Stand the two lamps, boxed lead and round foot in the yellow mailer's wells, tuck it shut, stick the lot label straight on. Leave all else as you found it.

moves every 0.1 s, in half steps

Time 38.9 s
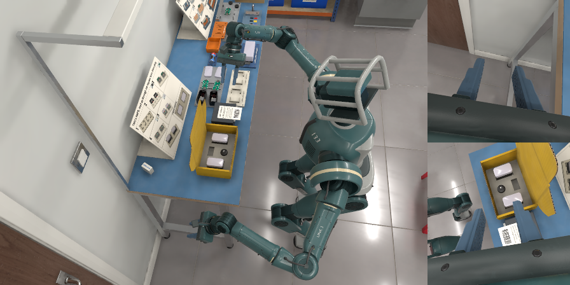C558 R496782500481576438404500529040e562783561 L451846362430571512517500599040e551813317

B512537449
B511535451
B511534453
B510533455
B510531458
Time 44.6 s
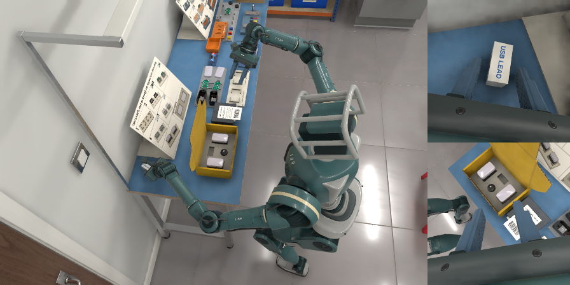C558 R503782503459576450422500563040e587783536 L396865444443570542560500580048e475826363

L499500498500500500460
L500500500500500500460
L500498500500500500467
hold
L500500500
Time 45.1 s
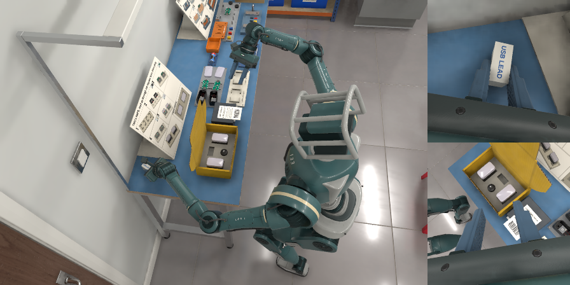C558 R503782503459576450422500563040e587783536 L395865444443570542560500580022e475826363

hold
hold
L507476495
L513454484
L524446455500506500500
L535456423500514500500
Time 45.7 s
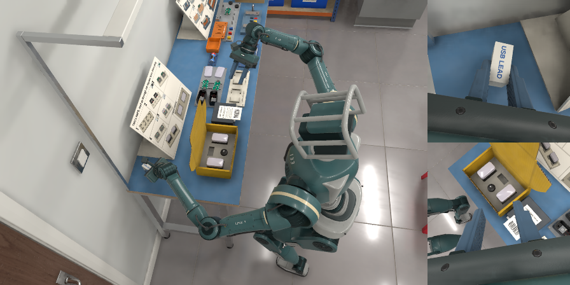C558 R503782503459576450422500563040e587783536 L399857438444570544562501578022e474825357

L546466401500522500500
L558472397499528498500
L576480407499540498500
L594488420499550498500e546466378
L606494435500558500500
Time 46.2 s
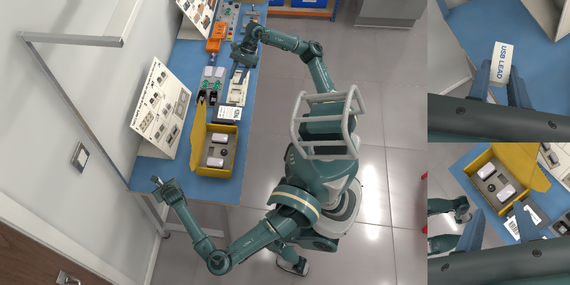C558 R503782503459576450422500563040e587783536 L419851414461571559584501554022e483820324

L613500447500562500500
L618504462500564500500
L619506477499564498500
L622510501499564498500
L624516522499562498500
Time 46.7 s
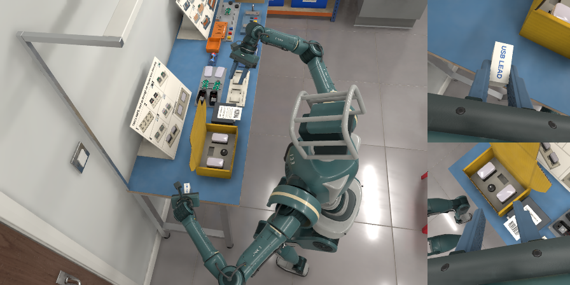C558 R503782503459576450422500563040e587783536 L446852407495571570600501506022e493814308

L613524533502556499500
L594532533502546499500
L558540525499528498500
L526542514
L508528504
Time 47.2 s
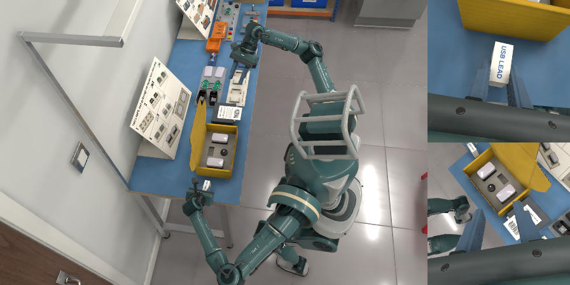C558 R503782503459576450422500563040e587783536 L466861414519571568596500474022e492819311

L503510501
hold
L500500500
hold
L498506501
L498510501
L500512500
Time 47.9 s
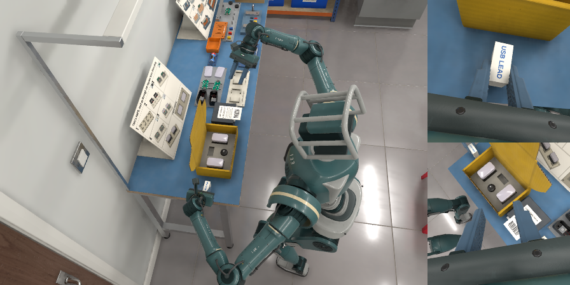C558 R503782503459576450422500563040e587783536 L466863414519571568597500474022e492819311

L500512500
L500512500
L500510500
L499508498
L500500500
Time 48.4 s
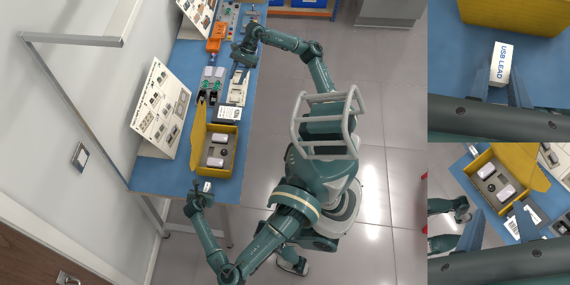C558 R503782503459576450422500563040e587783536 L466865414519570568597500474022e492820311

hold
hold
hold
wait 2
L500500500500500500522
hold
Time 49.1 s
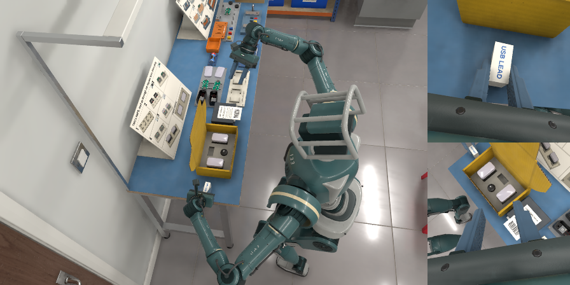C558 R503782503459576450422500563040e587783536 L466865414518571568597500474027e492820311

hold
hold
hold
L499482498
L498456494500500500525
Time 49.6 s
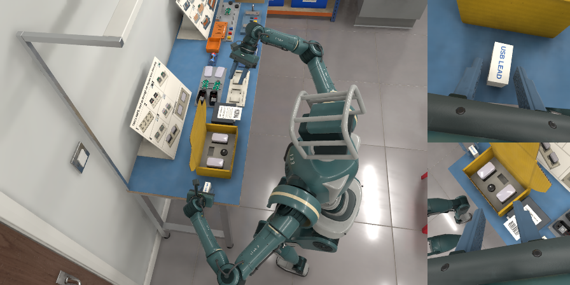C558 R503782503459576450422500563040e587783536 L466865414519571568597500474044e492820311

L498442494500486500500
L501446497499466498500
L503462503497448499500
L504482505496438500500
L505492507497434497500
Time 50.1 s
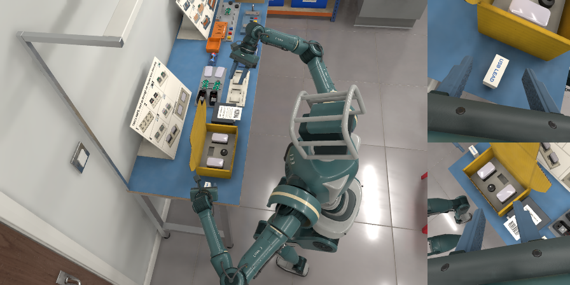C558 R503782503459576450422500563040e587783536 L466853414495573569600500507069e495813306

L504494505499432496500
L504494505499432496500
L505496502497426497500
L504494500497418497500
L506490500497414499500
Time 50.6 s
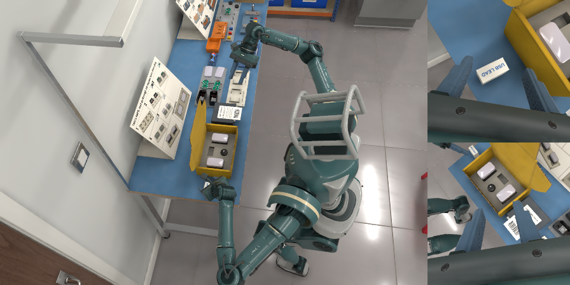C558 R503782503459576450422500563040e587783536 L468852415457575550575499566069e491820313

L508490499497414497500
L509494496497426497500e458552616
L509496496495444498500e463516595
L506498498496466500500e474496557
hold
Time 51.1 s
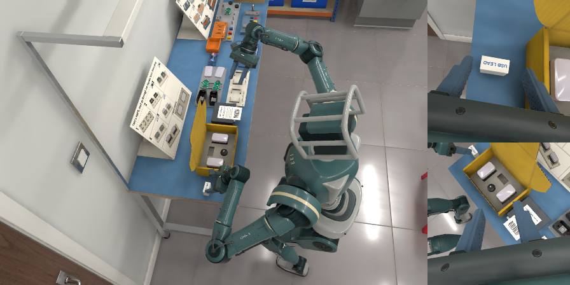C558 R503782503459576450422500563040e587783536 L470850414438576519529500596069e481829337

hold
hold
L492518501e499494492
L484538502500498500500e499488485
L479550501
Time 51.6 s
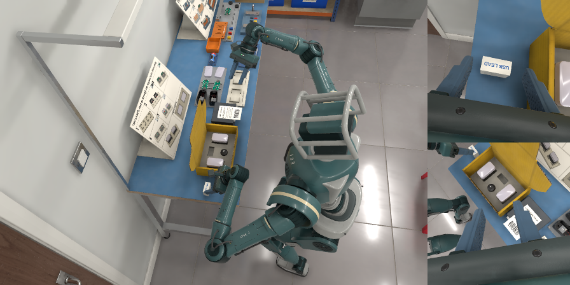C558 R503782503459576450422500563040e587783536 L468854415438576516526501597069e480828336

L480548503
L484544504
L488538502
L494522502
hold
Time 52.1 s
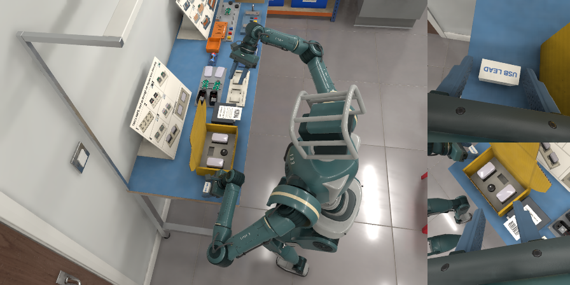C558 R503782503459576450422500563040e587783536 L465864415437576516525501597069e482830334

hold
L500500500500500500460
L500500500500500500460
L500500500500500500460
L500500500500500500460
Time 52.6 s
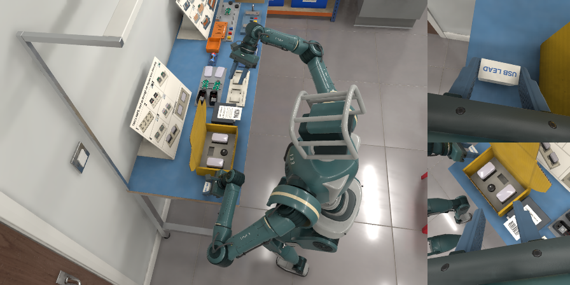C558 R503782503459576450422500563040e587783536 L465864415437576516525501597049e482830334

L500500500500500500490
L500500500500500500490
L500500500500500500490
L500500500500500500490
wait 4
L500474500
L500446500
L501414502e471446515
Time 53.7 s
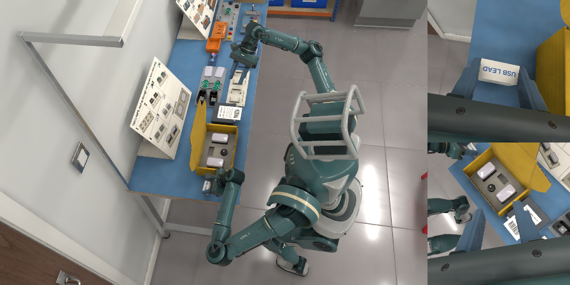C558 R503782503459576450422500563040e587783536 L465860415437576516525500597047e481829334

L504396509e459418522
L507406540499498498500e453412558
L512434579501496497500e457416602
L514466606500494500500e466420626
L514486618500496500500e483424630
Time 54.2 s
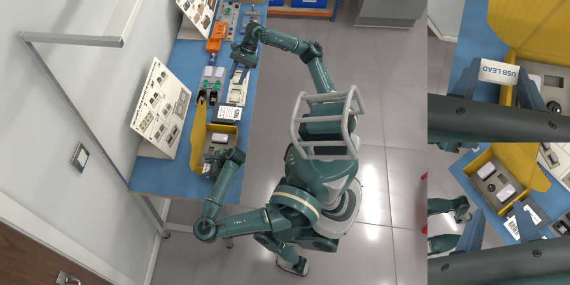C558 R503782503459576450422500563040e587783536 L467839429437577514523500597047e471807354

Re504494500 L516498622500496500500e497422629
L516502622502496499500e511444626
Re497506499 L516512618502496499500e521480618
L514524606502496499500
L507552570
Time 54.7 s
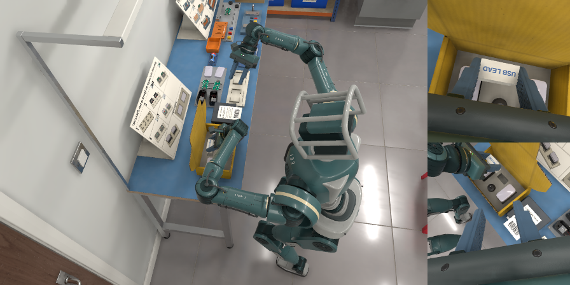C558 R504783503459576450422500563040e587783536 L470841460437577511518501598047e474797386

L501570536
L496574512
L497558503
L498532501
hold
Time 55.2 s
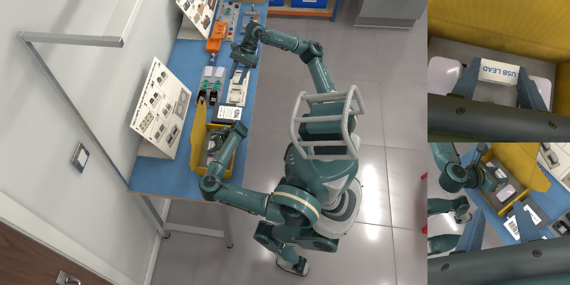C558 R503782503459576450422500563040e587783536 L470856465437576511518500598047e475805390

hold
hold
L499502498
L497506497
L492508496
L492508496
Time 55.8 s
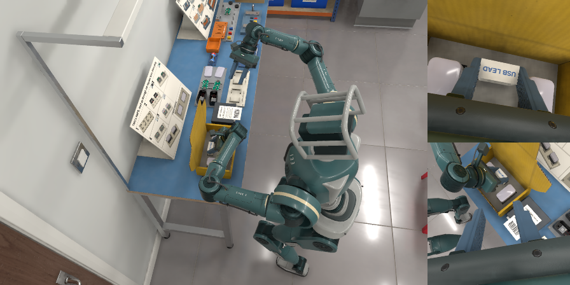C558 R503782503459576450422500563040e587783536 L469857464437577512518500598047e475805389

L497510497
L500512500
L500512500
L500512500
L500512500
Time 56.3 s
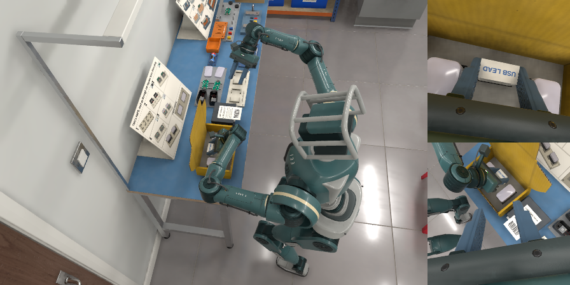C558 R503782503459576450422500563040e587783536 L469860464437577511518500598047e475807389

L500512500
L501512502
L500512500
hold
L500500500
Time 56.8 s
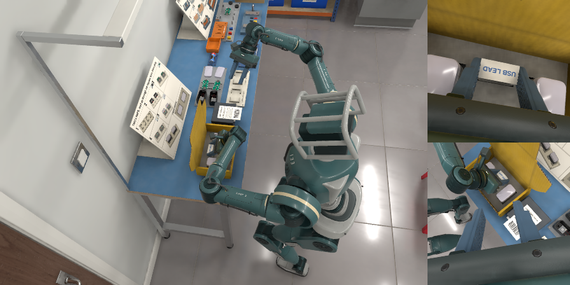C558 R503782503459576450422500563040e587783536 L469862464437576512518500598047e475808389

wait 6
L496500500
L492500501
L490500502
L492500501501500502510
hold
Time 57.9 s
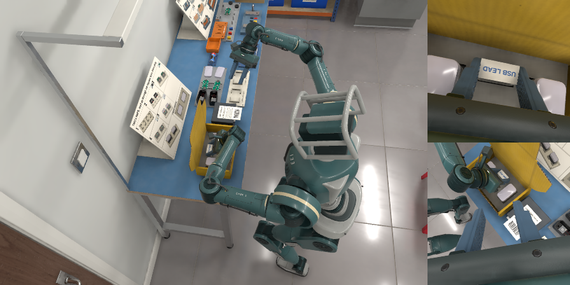C558 R503782503459576450422500563040e587783536 L467862464437576512518500598050e475808388

L498500501
hold
L500496500
L500474500
L502448499
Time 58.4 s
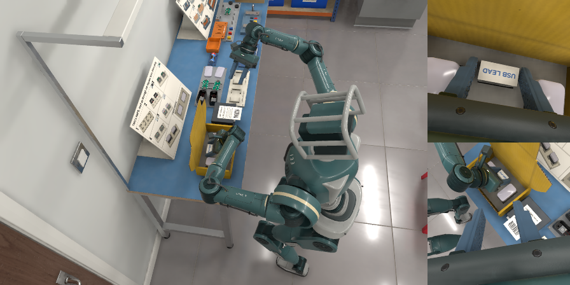C558 R503782503459576450422500563040e587783536 L467860464436576512518500598057e475807388

L509418496
L515400490503502497482
L512396468515506490500
L505404440530508482500
L498418420541512474500
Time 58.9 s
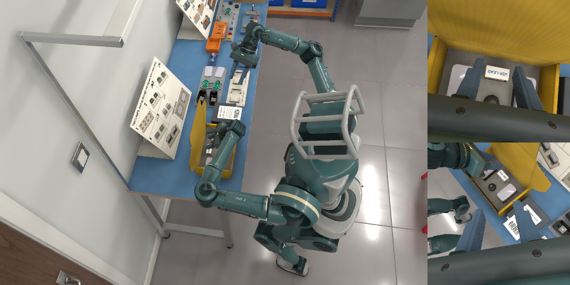C558 R503782503459576450422500563040e587783536 L469836458442578522522488597039e471798377

L496428410546514470500
L494432404550514468500e513512307
L494430404551514470500e539512306
L495428401551514470500e565514309
L496428403549514467500e586508325
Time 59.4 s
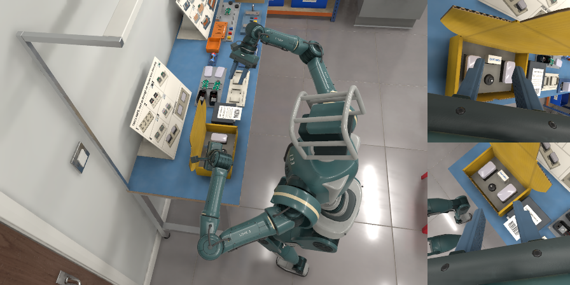C558 R503782503459576450422500563040e587783536 L469817433468571562523442578039e477800328

L493428413547512461500
L490430429543510456500
L487436449535506451500
L484444470527504445500
L485454489518502440500
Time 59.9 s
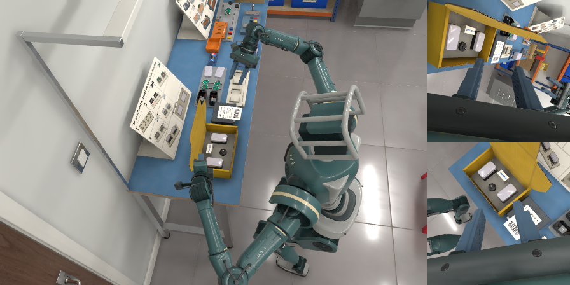C558 R504782503459576450422500563040e587783536 L466800417498552585497415552039e493800305

L485462501511502438500
L485466512505502438500
L484468521503500439500
L486470525500500438500
L483470523500500438500
